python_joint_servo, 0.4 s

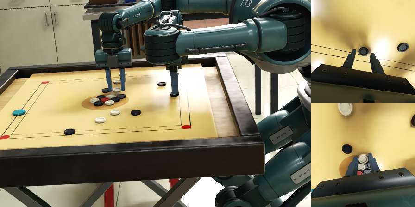R joints 90 20 -91 80 -90 89 -30, 519 -70 24, 1 1 -100, -100 1 -1, 30. L joints 89 13 -90 111 89 -90 98, 333 -22 26, 0 0 -100, 0 -100 0, 42. Torso joints 162. Base. Camera 330 1510 527, 4 -94 -34, -100 -2 -7
right.servo_j([1.572, 0.357, -1.590, 1.391, -1.568, 1.545, -0.531])
right.gripper.move(0.030)
left.servo_j([1.559, 0.223, -1.571, 1.938, 1.561, -1.571, 1.716])
left.gripper.move(0.042)
torso.move(0.162)
base.move(0.000, 0.000, 0.000)

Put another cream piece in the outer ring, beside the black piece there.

right.servo_j([1.556, 0.337, -1.598, 1.377, -1.579, 1.530, -0.525])
right.gripper.move(0.045)
left.servo_j([1.559, 0.222, -1.571, 1.937, 1.562, -1.571, 1.716])
